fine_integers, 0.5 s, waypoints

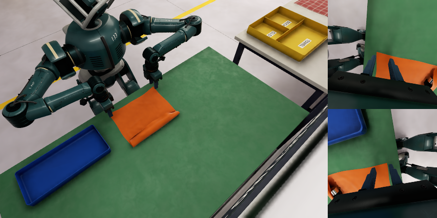R 305 -144 901, 1 0 -100, -100 1 -1, 36. L 302 147 905, 0 1 -100, 100 -1 0, 36. Base. Camera 944 -257 1755, -46 33 -82, 61 79 -2
30479,-14404,90084,-22118,22298,-105,3577,30163,14720,90482,-22300,-22055,-86,3583,0,0,0

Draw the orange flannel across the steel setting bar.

30320,-13420,86929,-22110,22277,-103,3577,29548,13800,87224,-22308,-22073,-84,3583,-53,-6,-1
